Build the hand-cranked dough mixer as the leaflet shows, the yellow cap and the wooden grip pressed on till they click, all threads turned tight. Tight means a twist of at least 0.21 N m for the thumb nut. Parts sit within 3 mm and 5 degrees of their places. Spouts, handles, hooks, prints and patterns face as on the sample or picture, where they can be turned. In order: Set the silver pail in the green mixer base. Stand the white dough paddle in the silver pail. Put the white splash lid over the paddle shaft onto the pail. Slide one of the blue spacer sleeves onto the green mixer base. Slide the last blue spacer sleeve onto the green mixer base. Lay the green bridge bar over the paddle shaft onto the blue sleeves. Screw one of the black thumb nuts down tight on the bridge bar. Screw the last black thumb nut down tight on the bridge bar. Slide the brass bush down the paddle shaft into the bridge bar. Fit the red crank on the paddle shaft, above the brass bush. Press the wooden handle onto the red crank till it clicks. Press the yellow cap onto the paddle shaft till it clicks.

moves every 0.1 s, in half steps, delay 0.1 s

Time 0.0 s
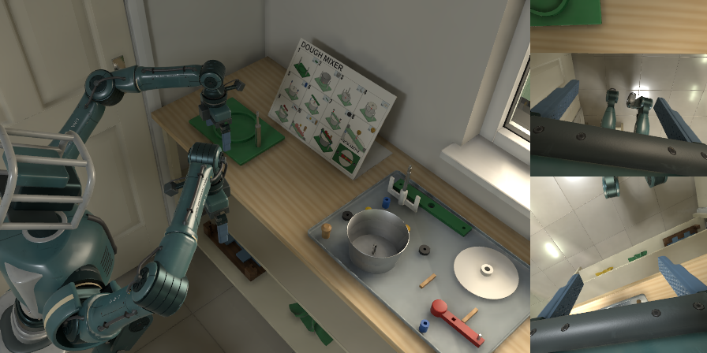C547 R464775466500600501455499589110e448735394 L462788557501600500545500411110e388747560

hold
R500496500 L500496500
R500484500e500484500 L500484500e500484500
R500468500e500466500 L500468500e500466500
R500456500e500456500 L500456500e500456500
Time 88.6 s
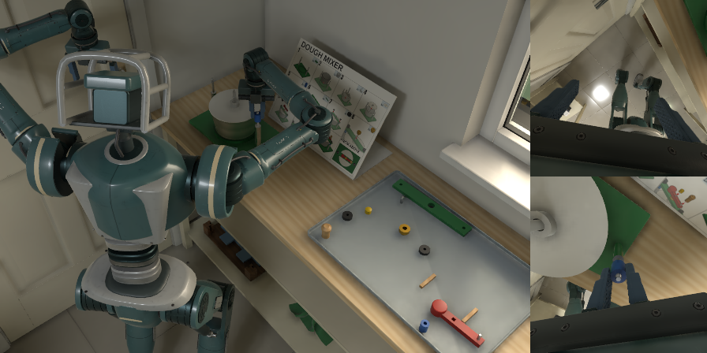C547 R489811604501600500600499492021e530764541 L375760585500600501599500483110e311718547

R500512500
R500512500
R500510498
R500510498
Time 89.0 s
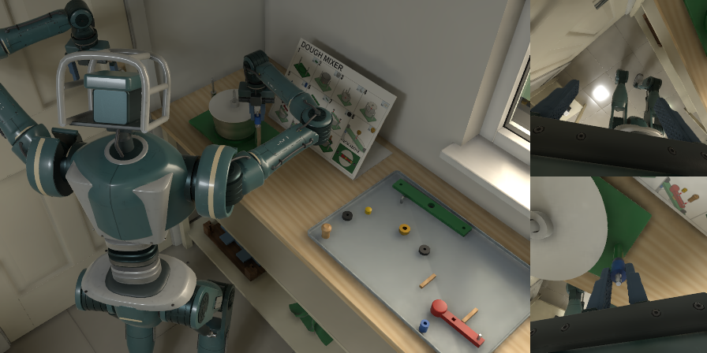C547 R489813604501600500600499492021e530766541 L375760585500600501599500483110e311718547

R500510500
R500512502
R500512502
R500510500
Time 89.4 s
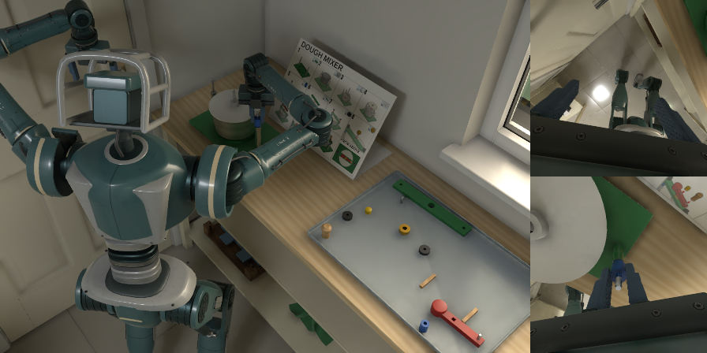C547 R489816604501600500600499492021e530767541 L375760585500600501599500483110e311718547

R500510498
R500514498
R500500500500500500500
hold
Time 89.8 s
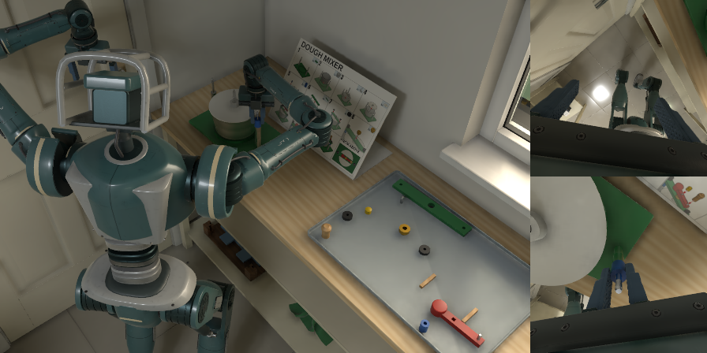C547 R489816604501600500600499492021e530767541 L375760585501600501599500483110e310718547

hold
hold
hold
hold
R500500500498500500513
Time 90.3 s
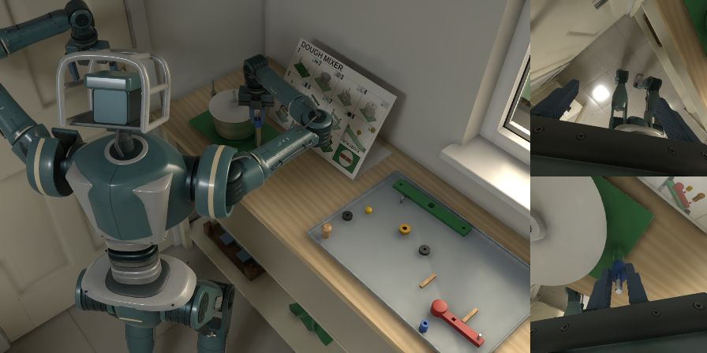C547 R489816604501600500600499492021e530767541 L375760585501600501599500483110e310718547

hold
hold
hold
hold
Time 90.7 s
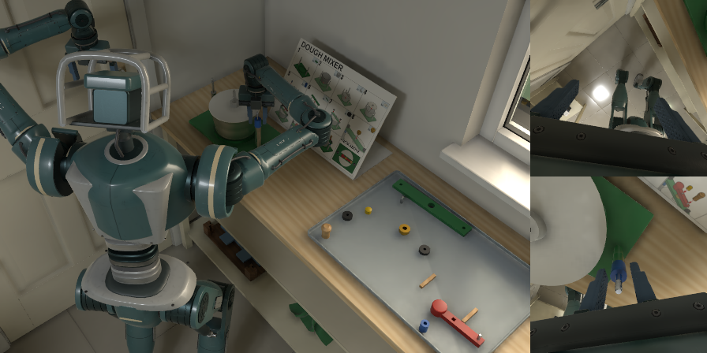C547 R489816604501600499600499492034e530767541 L375760585500600501599500483110e311718547

hold
R500478500
R500456500
R502438498
R504436496
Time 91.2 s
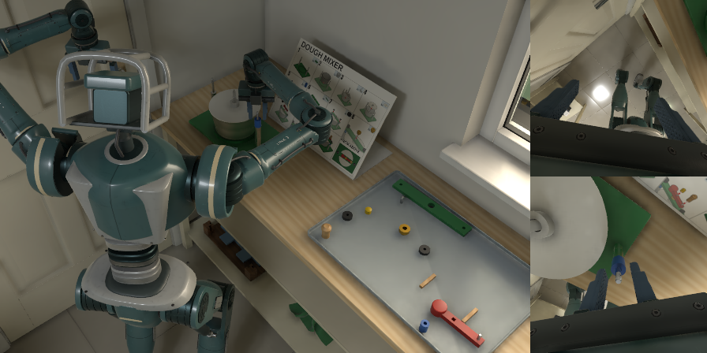C547 R489808603501600499600499492034e530764541 L375760585500600501599500483110e311718547

R513450486
R523472471
R537490453
R547502438
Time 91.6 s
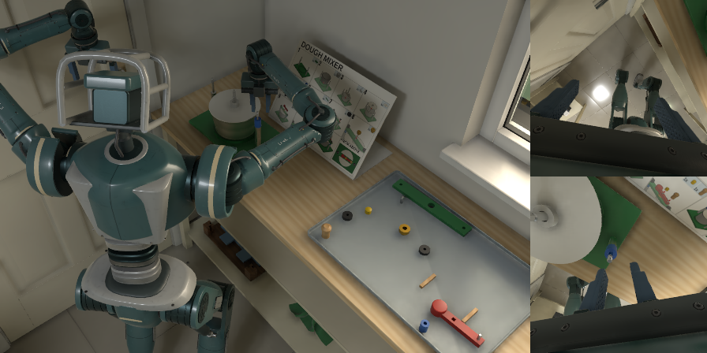C547 R493801599501600500600499492034e532761538 L375760585501600501599500483110e311718547

R558512427
R563516418
R566516412
R566516412500500500504
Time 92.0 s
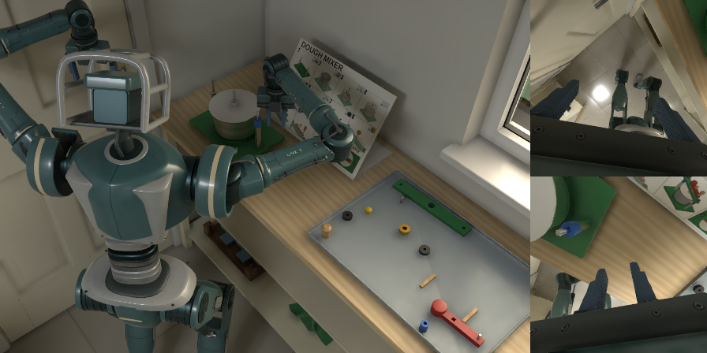C547 R508804580501600500600499492034e544763517 L375760585501600501599500483110e310718547

R564518412
R564518412
R564516412
R562516412
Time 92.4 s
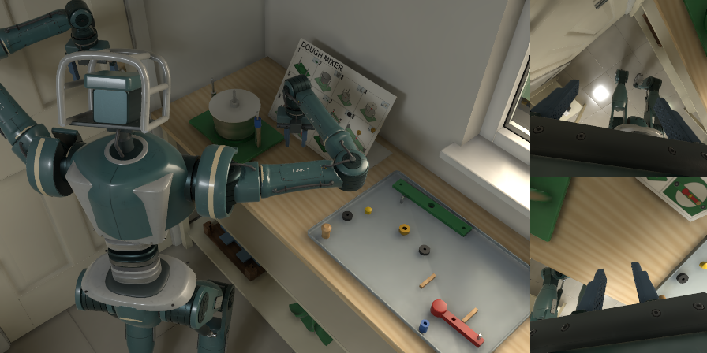C547 R522808562500600500600500492038e549765493 L375760585501600501599500483110e310718547

R562518410
R562518410
R562516408
R560516408e470502399
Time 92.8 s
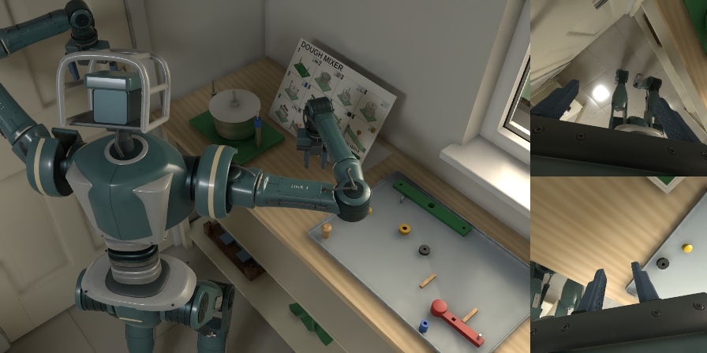C547 R535811543500600500600500492038e546764469 L375760585501600501599500483110e310718547

R562518406e464506401
R560518408
R560518408
R558518407
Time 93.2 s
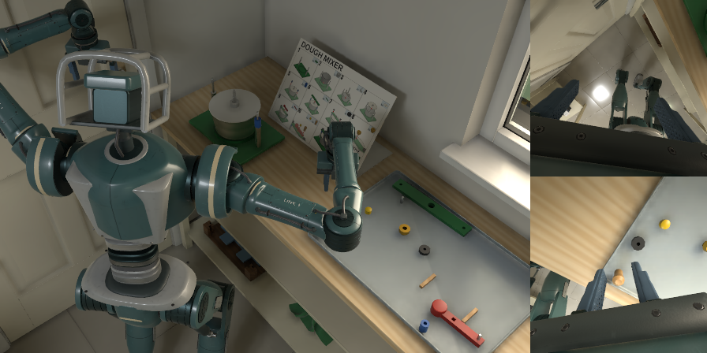C547 R548816523500600500600500492038e538765448 L375760585501600501599500483110e311718548

R558516407e452502435
R557516405498500498500e453502443
R556516407e456504451
R555516405
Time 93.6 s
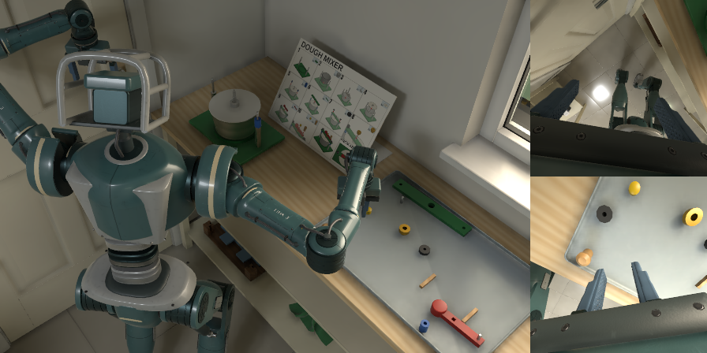C547 R561819503500600500600500492038e527765435 L375760585501600501599500483110e310718547

R553518405
R553518405
R553516405e471506475
R553516403e478508482
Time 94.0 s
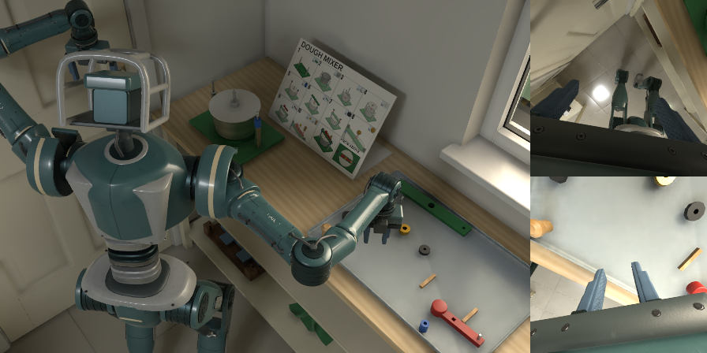C547 R573823482500600500600500492038e520765429 L375760585501600501599500483110e310718547

R551516403e482506486
R551518401e489508493
R549518402e496508496
R549518402e502506502
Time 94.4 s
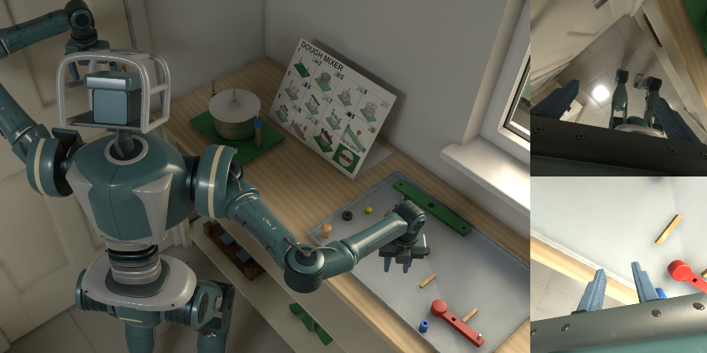C547 R584827462500600501600500492038e517767427 L375760585501600501599500483110e311718547

R549516404e507508505
R548516408e513508511
R541516417498500500500e520508516
R534516432e520512518
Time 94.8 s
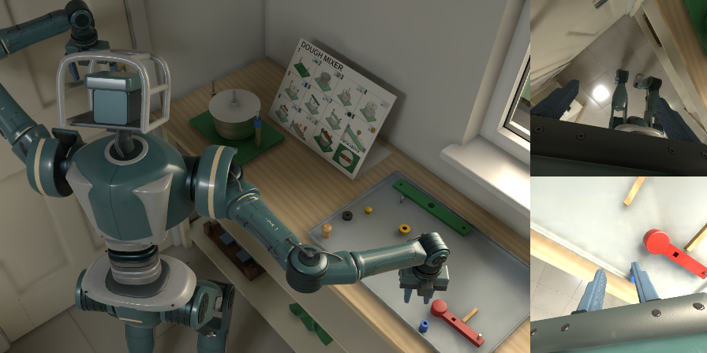C547 R594830442500600501600500492038e520768429 L375760585501600501599500483110e311718547

R525522453e520512516
R515524472e511510511
R509514487
hold
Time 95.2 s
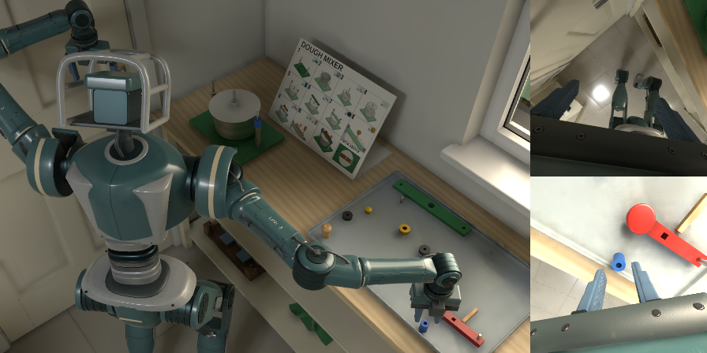C547 R598835435500600501600500492038e523771431 L375760585501600501599500483110e311718547

hold
hold
hold
R498506502
R496514504
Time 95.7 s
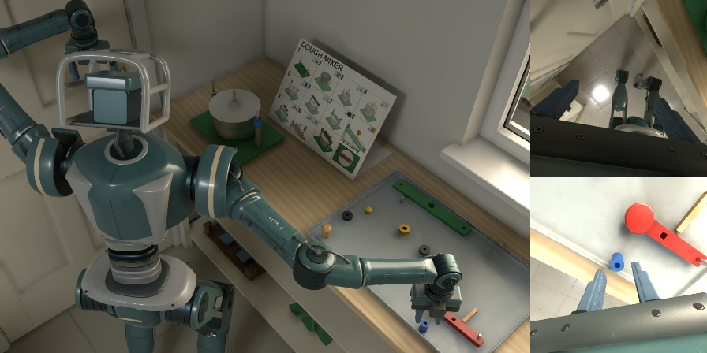C547 R598835435500600500600500492038e523771431 L375760585500600501599500483110e311718547

R496512504
hold
hold
hold
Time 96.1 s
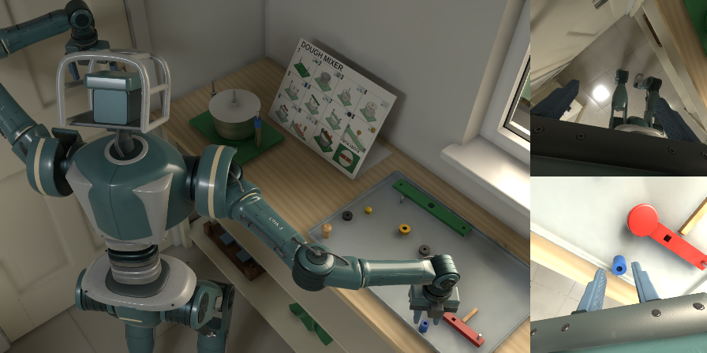C547 R597837435500600500600500492038e523771431 L375760585500600501599500483110e311718547

R500504500
R502508500
R502512500498500500500
R500512500
R500512500
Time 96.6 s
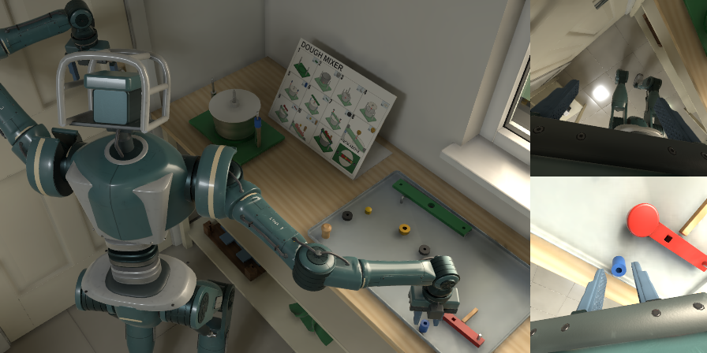C547 R597839435500600500600500492038e523772432 L375760585500600501599500483110e311718547

R500512500
R500512500
R500512500
R500510500
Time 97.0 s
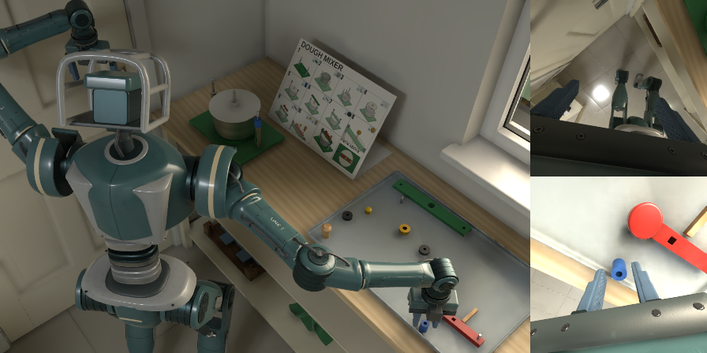C547 R597841435500600500600500492038e523773432 L375760585500600501599500483110e311718547

hold
hold
R500500500500500500462
hold
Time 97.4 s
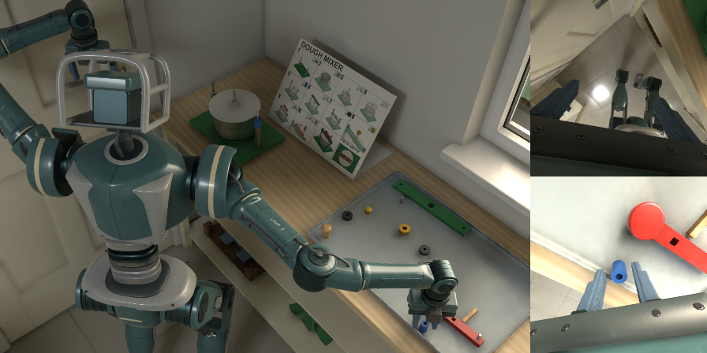C547 R597842435500600499600500492038e523774432 L375760585500600501599500483110e311718547

hold
hold
hold
hold
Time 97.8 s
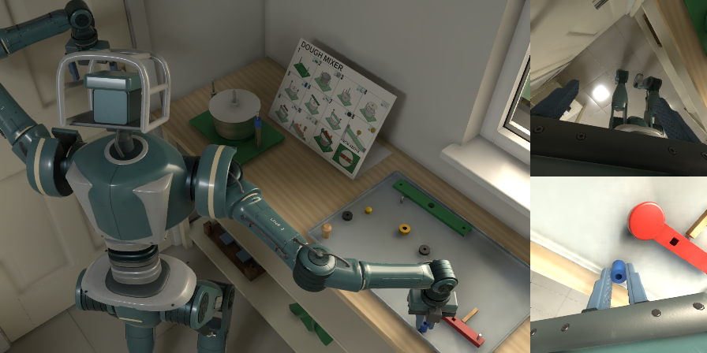C547 R597842435500600500600500492020e523774432 L375760585500600501599500483110e311718547

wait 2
R497480506
R492462517
R482458538e480486484
R471466562e478490482
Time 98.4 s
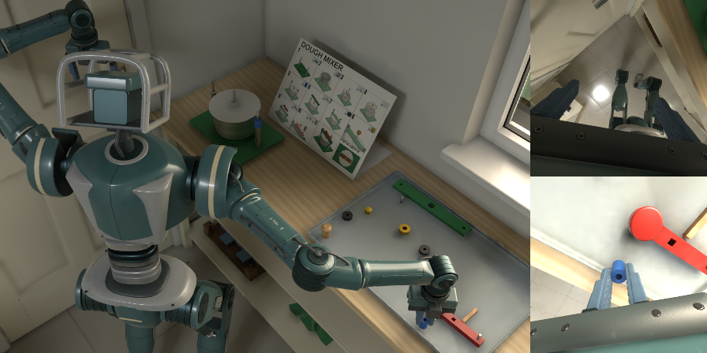C547 R596837438500600499600500492020e521771430 L375760585500600501599500483110e311718548

R463474583
R457478596
R453480598502502500500
R453480600
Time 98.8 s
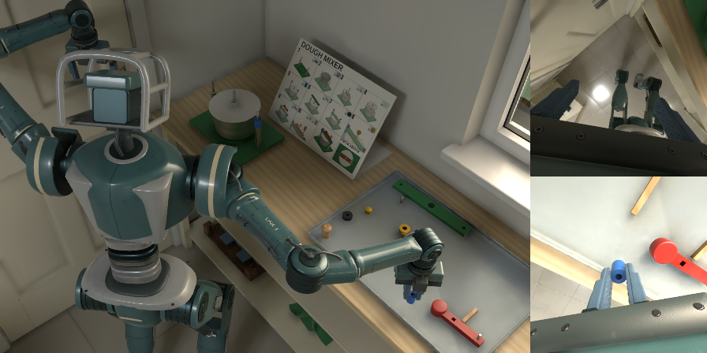C547 R587831456500600499600500491020e518767427 L375760585500600501599500483110e310718548

R453480598e506494503
R453480600e511500509
R451480600e518498512
R449478599502502502500e522496518
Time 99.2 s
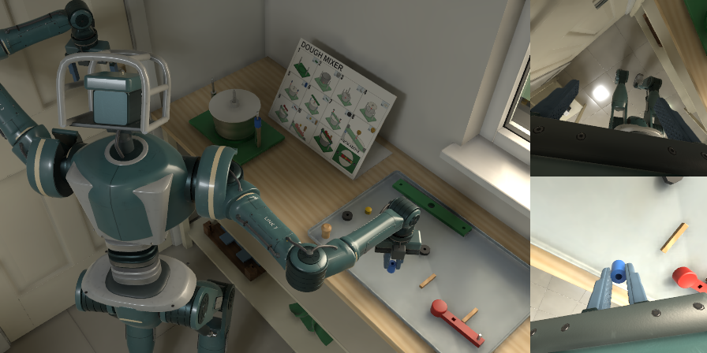C547 R577827477501600499600499491020e520766429 L375760585500600501599500483110e311718547

R447480595e524498519
R447480597e531498527
R447482595500502500500e536498532
R444480593e539500538
